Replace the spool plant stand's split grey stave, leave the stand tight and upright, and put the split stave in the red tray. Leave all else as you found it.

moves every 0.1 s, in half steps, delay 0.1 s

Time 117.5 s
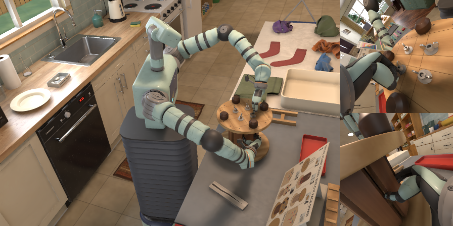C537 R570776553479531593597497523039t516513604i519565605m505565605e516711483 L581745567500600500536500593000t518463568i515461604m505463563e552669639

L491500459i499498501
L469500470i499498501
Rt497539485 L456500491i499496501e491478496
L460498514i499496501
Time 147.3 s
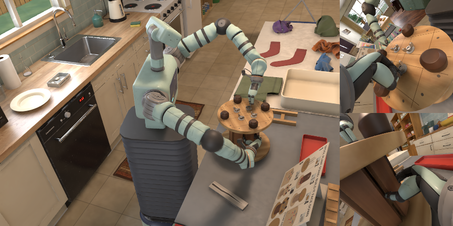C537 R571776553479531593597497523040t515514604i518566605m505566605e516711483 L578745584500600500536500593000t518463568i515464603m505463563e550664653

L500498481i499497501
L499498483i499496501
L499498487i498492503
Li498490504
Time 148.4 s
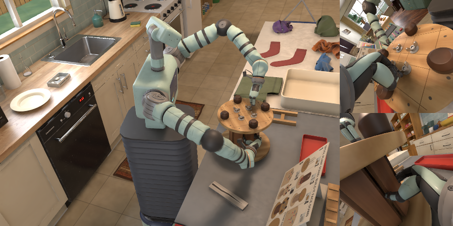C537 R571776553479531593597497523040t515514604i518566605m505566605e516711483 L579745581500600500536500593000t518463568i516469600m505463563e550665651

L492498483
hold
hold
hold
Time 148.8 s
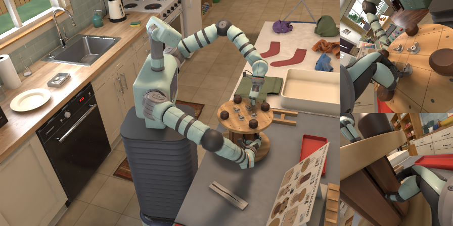C537 R571776553479531593597497523040t515514604i518566605m505566605e516710482 L578745580500600500536500593000t518463568i516470599m505463563e550665650

hold
hold
Li497487506
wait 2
L499496502
L502490511i497486505
L495468508i498488504
L481446500i498491503
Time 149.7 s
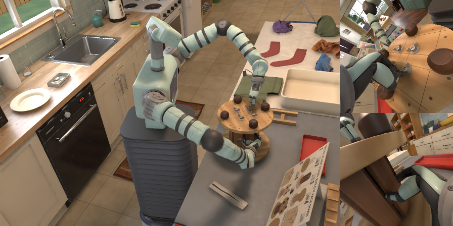C537 R571776553479531593597497523040t515514604i518566605m505566605e516711482 L579743582500600500536500593000t518463568i515461603m505463563e549663652

L454436490i499496502
L433440483i500503500
L450462489
hold
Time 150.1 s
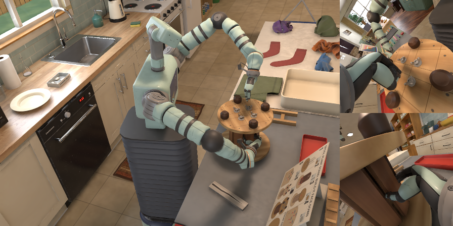C537 R570776553479531593597497523040t515514604i518566605m505566605e516711483 L568731580501600500536500593000t518463568i514456606m505463563e543653654

L498498499
hold
hold
hold
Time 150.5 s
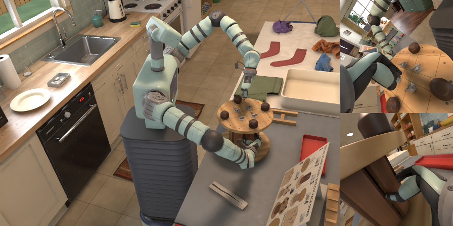C537 R571776553479531593597497523040t515514604i518566605m505566605e516711483 L567731579500600500536500593000t518463568i514459605m505463563e543653654

Lt500500502i500498501
Lt499502515i499486503m500499510
Lt497516532i500469503m499491527
Lt496536534i501460500m498467539
Lt496544521i503465497m499450532
Lt498533506i504477496m500462516
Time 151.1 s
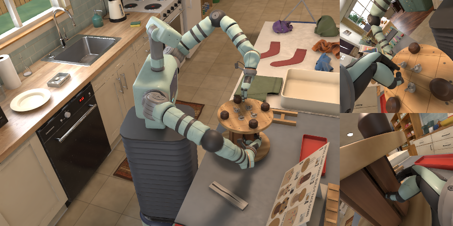C537 R571776553479531593597497523040t515514604i518566605m505566605e516711483 L568731579500600500536500593034t514484603i514428608m503446598e543653654

Lt499517499m500478502
Lt500507498m500490499
hold
Lm500496500
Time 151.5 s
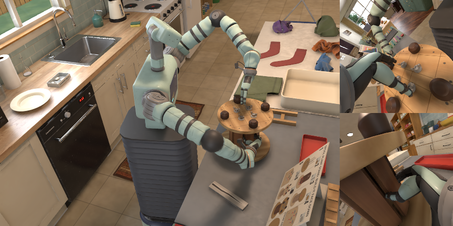C537 R571776553479531593597497523040t515514604i518566605m505566605e516711483 L567731579500600500536500593081t513509604i518412605m503413605e543653654

R497504501t497520495i500486498m499492498 L500498522495494490500t499494501i500506501m500507500
R497500501500500500500t500501500i500499500m500499500 L503498562486484470500t500488501i500512501m500512500
R496498502t500499500i500501500m500501500 L505498589481478456500t500485501i500512500m500512500
R496496502t499499500i499502500m500502500 L500500595480478454500t500488500i500510500m500512500
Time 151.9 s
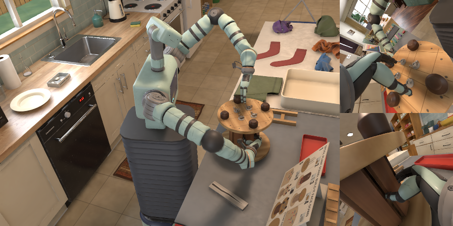C537 R571776553480530593597497522042t515512604i518567606m505567606e516710482 L569731588516599494528502596069t513502605i518421606m503420605e537649669

Rt499499500i499502500m500502500 L498502592480478454500t500498500i499500500m500501500
Rt500498500i500503500m500502500 L499504585480480454500t500491500i500506500m500505500
Rt499493500i500507500m500505500 L498510580477484454500t500497500i500504500m500504500
Rt498493500i500507500m499504500 L496516576474494452500t500497500i500503500
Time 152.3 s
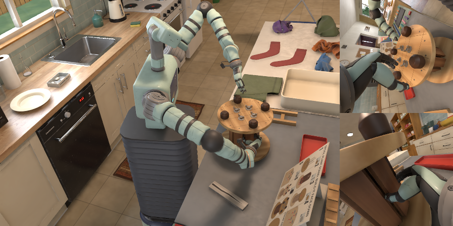C537 R570776553479531593597497523044t515512604i518568605m505569606e516710482 L570731605547587485516509598056t513494605i517426606m503426605e527650686

Rt498494500i500507500m499501500 L495518563477502459500t500497500i500502500m500502500
Rt498495500i500507500m499498500 L495518544484508470500t500501500i500501500
Rt498495500 L495516530488512478500t500501500
Ri500508499 L495516526490512482500t500501500
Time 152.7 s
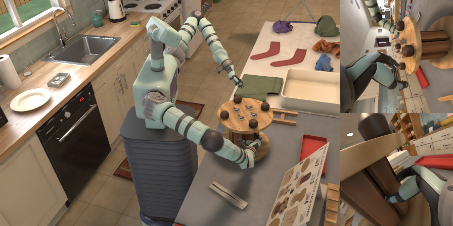C537 R570776553479531593597498523048t513510604i517570606m504571606e516710482 L570735619571564469522521595047t513490605i518430606m503430605e515677712

Ri500509499 L496522524491512480500
R499498497 L491538521486524474500
R502498489i501508499 L483556515482538469500
R504500483506502502500t500498500 L478570507484544470500
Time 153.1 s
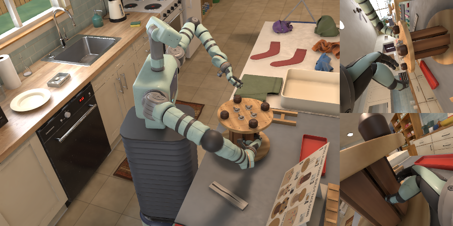C537 R570776552479531593597497523053t512507604i517574605m503570606e516710482 L569741623575546453540525588048t513491605i518430606m503430605e514684714

R503504481514502504500t501502500 L481574497485546471500e567548470
R501506487522502507500t501503500i500497500 L484572485488548471500
R501508491529502507500i500493501 L486570474488548471500
R498510492532504509500i500492501 L487570461487546472500
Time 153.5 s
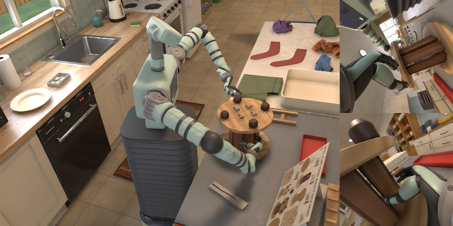C537 R572777549479518596598499521054t512507604i518577604m503570606e516717484 L565758621560524424573520565048t513491605i518430606m503430605e529697706

R499508494530504510500i500494501 L488568449489546474500
R498502496518502505500 L490564441490546472500
R497500498 L494558436490544472500
L499544432491532480500
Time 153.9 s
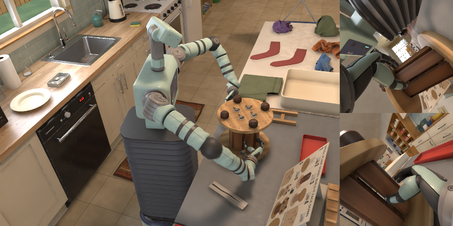C537 R572778548481500598598500519049t512508604i518570606m503570606e515724486 L562773609532505405594507532048t513491605i518430606m503430605e543713689

L504526436496518488500
L502510461499508494500
L498500489501502498500
L497498501
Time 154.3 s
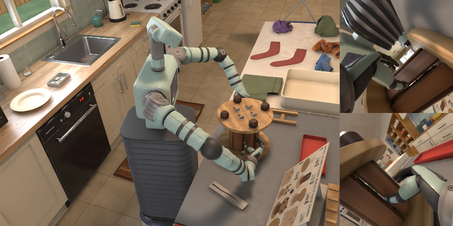C537 R572778548481500598598500519049t512508604i518570606m503570606e515724485 L562778598518499402598500518048t513491605i518430606m503430605e547719680

hold
hold
hold
hold
R496496517500502500500 L501496487
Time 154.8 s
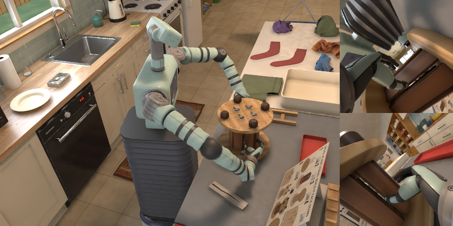C537 R572778548481500598598500519049t512508604i518570606m503570606e515724486 L562778598519500402598500519048t513491605i518430606m503430605e547719680

R494496532e508500510 L504496472
R493496529 L503496473
R493496522 L503496481
R495496511 L501498484
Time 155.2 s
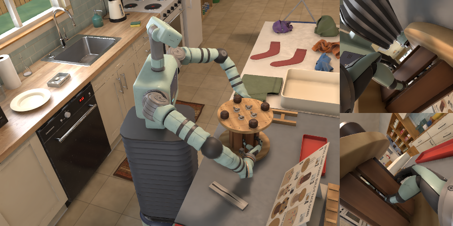C537 R571778553482500598598500518048t512509604i518569606m503569605e516723486 L563778593519500402598500519048t513491605i518430606m503430605e548720677

Rm500501500 L500498486
L500496493t500501500
hold
Lt499503500
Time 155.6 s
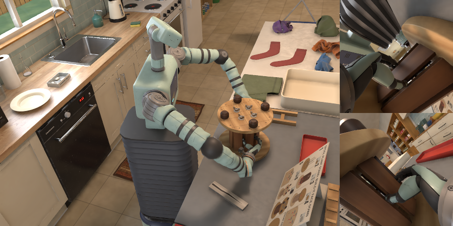C537 R571778554482500598598500518046t512510604i518569606m503569605e516723486 L564778591519500402598500519045t513489605i518431606m503431605e549720676

Ri499502500 Lt499504500
Rt500499501i500498500m500498500 Lt499502500i500503500m500503500
R496498509t500499500i500495500m500495500 L499496494t499501500i500505500m500505500
R497498512t500499500 L500496493m500505500
Rt500499500i500495500m500495500 L502496494t500493500m500501500
Rt501514499i500492499m500496499 Lt501478496i500512498m500506499
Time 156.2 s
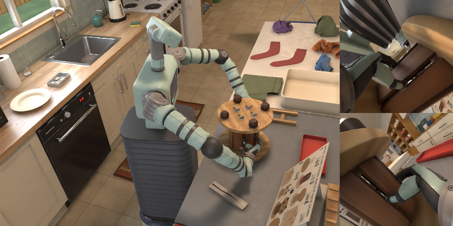C537 R571778554481500598598500519043t513510604i518566606m503566605e516723487 L564778591519500402598500519043t513489604i518433606m503433605e549720675

Rt502529494i499483496m500492498 Lt503465490i500522495m500511497
Rt504540487i499476493m500488497 Lt504463487i499525493m500514496
Rm500488497 Lt504462486i499527492m500516496
Rt504540486i499475492m500486496
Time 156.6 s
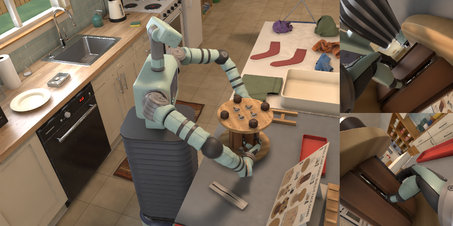C537 R571778554481500598598500519040t513512604i518564605m503565605e516723487 L564778591519500402598500519040t513486604i517434605m503433605e549720675

Rt504539486
L500496496500500500500t504462485m501515496
R497496508 L500494496
R497486508 L499484494
R497470508499500497500 L499472494499500497500
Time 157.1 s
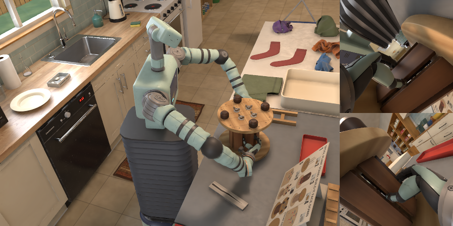C537 R571778554481500598598500519039t511513604i516565605m502565605e516723486 L564778591519501402598500519039t514486604i518434605m504433605e549719675

R497444508499500487500 L499452494498500489500
R493424507498500477500 L496438495494500480500
R491430506497500472500 L494444494491502473500
R491442506496500469500 L495456492491502470500
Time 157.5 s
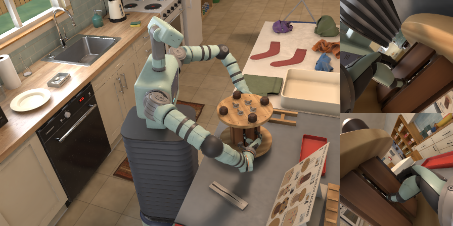C537 R571766554482506598597488519040t511513604i516565605m502565605e514716481 L564769591518496402597487519039t516486605i518434605m504434605e549712679

R494448506495500468500 L498464492492500468500
R494450506494500465500 L500468493493500467500t500462485
R494452506493500462500e495486492 L500472493491502466500
R491452506494500461500e497488493 L501472491491502463500
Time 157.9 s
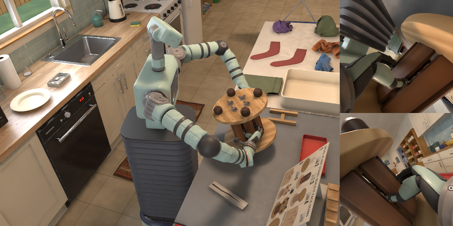C537 R570758554485516598592465520040t511512604i516564605m502565605e511712478 L565763590515486402591464519039t516485604i518433605m504433605e548708682

R488454507494500461500 L501474491489500462500
R488460507494500458500 L501476491490500460500e502486497
R488464507493500455500 L503480492489500457500e507482490
R487468506492500454500 L504486491489502457500t500463486e508486488
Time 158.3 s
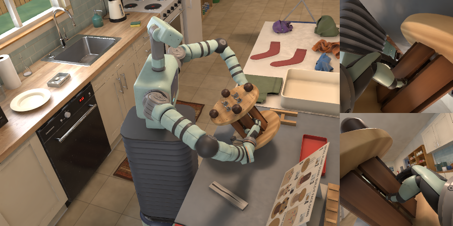C537 R569751554492525596577440523040t511512604i516564605m502564605e509710475 L566760590509476403576439523039t515485604i518433605m504433605e548704683

R486476507492500454500 L504490491489502457500e505496492
R487478506492500454500 L507490490489500455500e504498493
R484478506492500454500 L507492490488500452500e504498491
R483480508493500452500 L507490490488502452500e505498489
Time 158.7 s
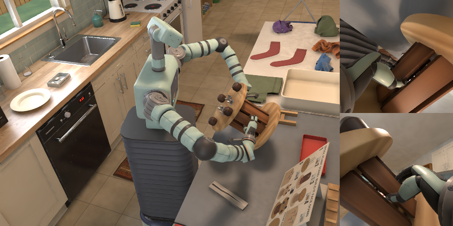C537 R567749555502534594553420528040t511511604i516563605m502563605e507711473 L568761589499467406552419527039t514484604i518433605m504432605e549704682

R481480507491500451500 L507488490488502452500e507498490
R481482507489500450500 L507488490488500452500e502506497
R482482505490500449500i501478494m501490497 L509484489488500452500e500506500
R481484507492498450500 L509482489488500449500e502502494
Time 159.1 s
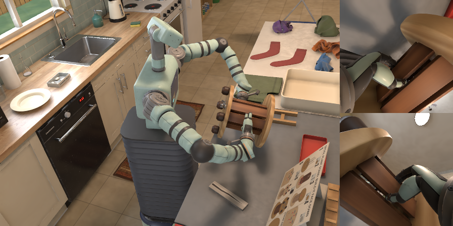C537 R564746555516538591520409535040t512510604i517562605m503563605e504713471 L570760589485463408520408534039t513484604i517432605m504432605e549704682

R481488507491498451500 L508486491488500449500
R483486508489500450500 L508480491487502451500
R483490508489500450500 L507482490488502452500
R482490505491500451500 L507480490488500452500e501506498
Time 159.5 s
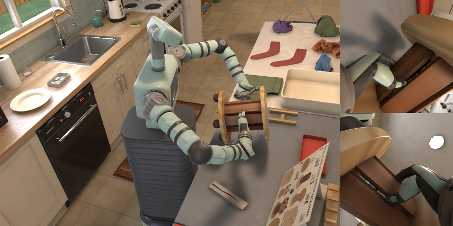C537 R561746555530537588486411543040t512510604i518562605m504563605e502714470 L572759588470464412486410542039t511484604i517432605m503432605e548707683

R482492505491500451500 L507478490487500451500e501506498
R484492506490500453500 L504476491487500451500
R486494507490500453500 L504476491488500452500
R486496507490500453500 L503478492487500454500
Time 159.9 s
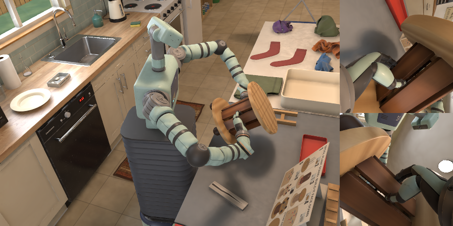C537 R559746556543531585456425550040t513510604i518562605m504563605e499715469 L574757587458470414456424548039t511484604i517432605m503432605e547709684

R487498506491500456500 L501478491489500455500
R488502504491500459500e502502501 L501480491489500455500e500512496
R490506505491500459500 L501482491488502456500
R491508506491500459500 L500486493488502459500t506465486m501518495
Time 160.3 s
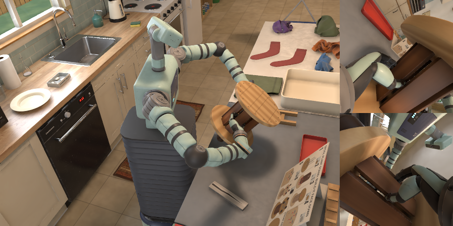C537 R557748556552522582435448555040t513510605i519562605m504563605e498716468 L576756586449479417435447554039t510484604i517432605m503432605e546713685

R492512505492500461500 L497492493488500459500
R492516505492500461500 L495496492489500462500
R492520505492498464500 L494498494490500465500
R495522504493500467500t503542485 L494502494490500465500
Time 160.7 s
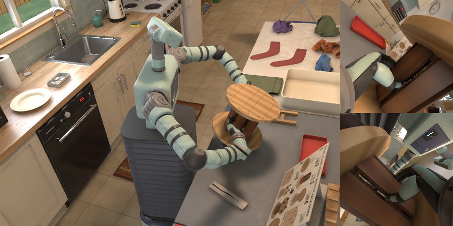C537 R556752556557513581424469558040t514510605i519562605m504563605e497719468 L577757586444488418424467557039t510484604i517433605m503432605e545717685

R497524505493500467500 L494506494491500466500
R497526505493500470500 L494506494490502467500
R497526505494500472500 L493508496491502470500t507463486m501516496e502520482
R497526505495500475500 L492510495493500474500e504514483
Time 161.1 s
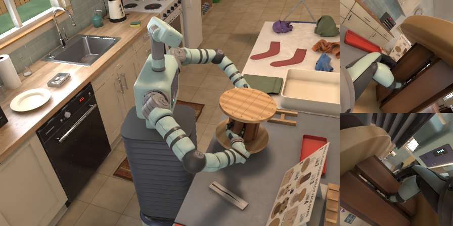C537 R555760556559503581420494559040t514511604i519563605m504564605e496724469 L577762586441498419419493558040t510485604i517433605m503432605e544724683

R500524504498500484500 L493516496494500484500e499524483
R500524504499500494500 L493522496
R500518504 L493518496499500497500
R498512506 L492510495
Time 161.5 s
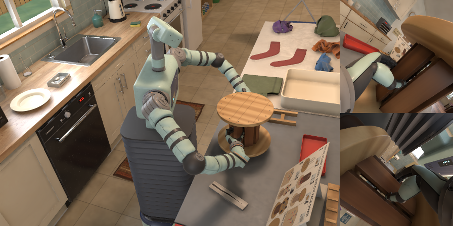C537 R555767556559500581419500559040t514512604i519563605m504564605e496728471 L577767586441500419419499559040t511485604i517433605m503433605e543728681

R500504504 L493504496
R498500506 L492502497
R498500506 L492502497
R500502504
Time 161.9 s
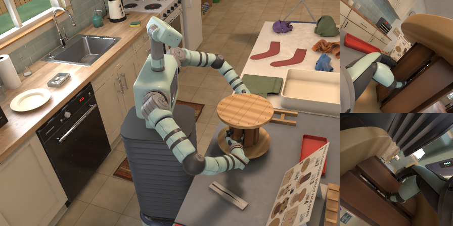C537 R555769556559500581419500559040t513511604i518563605m503564605e496729472 L577769586442501419419500558040t513485604i517433605m504433605e543729680

L492502497
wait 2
Rt502531492i500482496m500491498 L494500498t503471491i499521495m499512497
Rt501511499i500494499m500497499 L496500500t501490498i500507499m500504499
Rt500499500i500501500m500501500 Lt500501500i500499500m500499500
R499498502t500499500i500501500 L498500503t500501500i500499500
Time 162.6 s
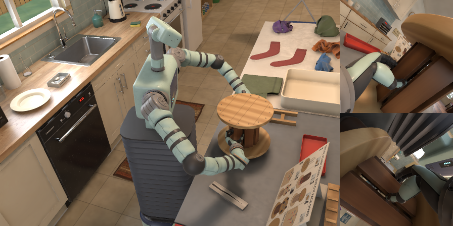C537 R555769556559500581419500559041t512511604i518564605m503564605e496730472 L577769586442501419419500558041t514486604i518433605m504432605e543730679

R489498491t500498500i500502500m500502500 L506498516t500502500i500498500m500498500
R477496473t501498500i500502500m500503500 L512492536500498500500t499502500i500498500m500498500
R462486452t501495499i500505500m500506500 L503470569500488500500t499506500i500495500m500495500
R452478438497496501500t501496500i500505500e463460464 L487448597500480500500t499506500i500496500
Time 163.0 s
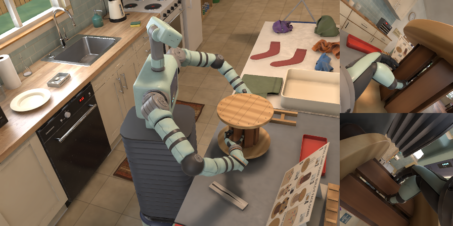C537 R552769551559500581419500559046t512508604i518567606m503567605e491727468 L579768591443500418418500557046t514488604i518430605m504430605e541727686

R459486435488480504500t500499500m501503500 L474436610499476502500t499504500i500499500m500499500
R474498438477464506500 L470432609499474502500t499501500i500502500m499502500
R486508444468456508500t500502500 L466426600500474500500
R497514450465456510500t500502500 L464420589498476499500
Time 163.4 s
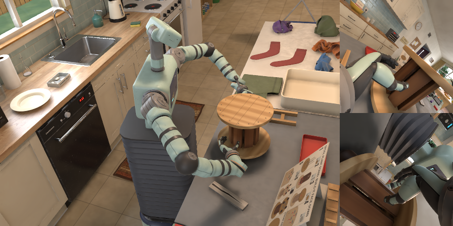C537 R544768539547509588412503547053t512506604i518571606m503571605e490719465 L575757612458501409409499542053t513493604i518428605m504427605e530717703

R497514453461456508500 L459412574497476501500t500499500m500501500
R495514456460456507500 L458404558497476501500
R495514456455458507500 L458402554498476499500
R494514458453460503500 L460410550498478499500
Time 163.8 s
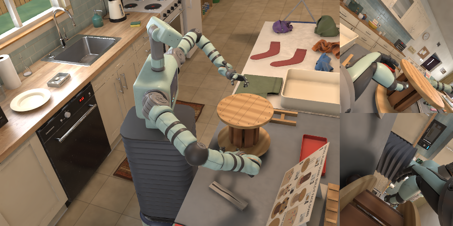C537 R542772528516537592401506515051t512507604i518571605m504571605e501712469 L568738628477501403403499523051t513492604i518429605m503429605e511698717

R494514458452462500500 L476444530497488498500
R494514458451464499500 L492480509497496498500
R494516461448468495500
R494516461448470492500e528462523
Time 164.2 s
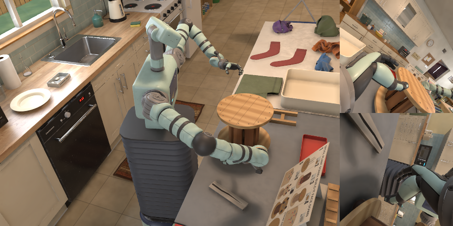C537 R540777518492566574401505485051t512507604i518571605m504571605e509705474 L563726635488501401401500512051t513492604i518429605m503429605e501684719

R490514460447470490500
R487514461447470487500
R487516461449472483500
R487518461449474479500 L497496498
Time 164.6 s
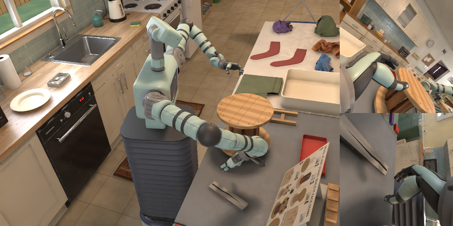C537 R538783507486592536409501460051t512507604i518571605m504571605e514696478 L563726635488500401401500512051t513492604i518429605m503429605e501684719

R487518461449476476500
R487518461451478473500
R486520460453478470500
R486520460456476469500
